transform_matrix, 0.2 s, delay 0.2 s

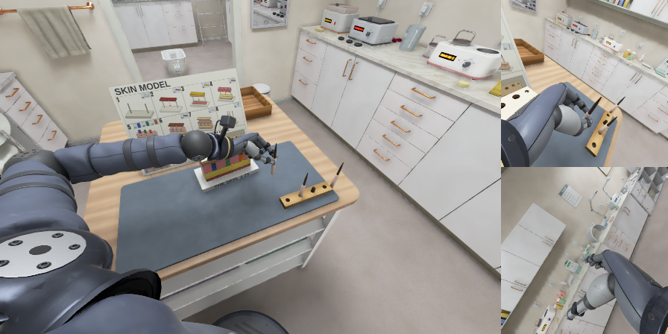R 375 -474 523, 98 -20 0, -20 -97 -11, 96, tips 15 -12 123, 21 106 124, 4 106 125, -13 107 122, -28 104 102. L 520 146 163, 13 -82 -56, -99 -16 -1, 1, tips 15 -35 124, 17 -57 125, 6 -45 63, -10 -41 57, -21 -41 52. Base. Head 25 47. Camera 123 33 558, 62 29 -73, 42 -91 0
right matrix: -0.024 -0.196 0.980 0.375 -0.110 -0.974 -0.198 -0.474 0.994 -0.113 0.002 0.523; gripper: 0.096; thumb: 0.015 -0.012 0.123; index: 0.021 0.106 0.124; middle: 0.004 0.106 0.125; ring: -0.013 0.107 0.122; little: -0.028 0.104 0.102
left matrix: 0.083 -0.988 0.133 0.520 -0.554 -0.157 -0.818 0.146 0.828 -0.006 -0.560 0.163; gripper: 0.001; thumb: 0.015 -0.035 0.124; index: 0.017 -0.057 0.125; middle: 0.006 -0.045 0.063; ring: -0.010 -0.041 0.057; little: -0.021 -0.041 0.052
base: 0.000 0.000 0.000
head: 0.431 0.814

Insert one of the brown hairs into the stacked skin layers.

left matrix: 0.084 -0.988 0.132 0.554 -0.552 -0.156 -0.819 0.237 0.829 -0.004 -0.559 0.202; gripper: 0.000; thumb: 0.016 -0.045 0.120; index: 0.018 -0.047 0.122; ring: -0.010 -0.043 0.056; little: -0.021 -0.041 0.051
head: 0.428 0.814
